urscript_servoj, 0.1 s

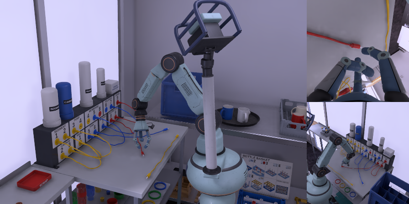R joints 7 24 119 29 52 -151, 346 47 50, -24 40 -88, -46 76 47, 29, tips 0 28 103, 17 9 147, -17 9 147. Torso joints 286. Base. Camera -283 1545 889, 33 -88 -33, -93 -36 2
servoj([0.1256, 0.4243, 2.0687, 0.5056, 0.9110, -2.6320])
rq_move(204)
set_thumb([0.000, 0.028, 0.103])
set_index([0.017, 0.009, 0.147])
set_middle([-0.017, 0.009, 0.147])
set_torso([0.286])
set_base([0.000, 0.000, 0.0000])

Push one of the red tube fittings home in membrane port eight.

servoj([0.1213, 0.4687, 2.0707, 0.5213, 0.8708, -2.6636])
rq_move(205)
set_thumb([0.000, 0.028, 0.102])
set_base([0.000, 0.000, -0.0001])
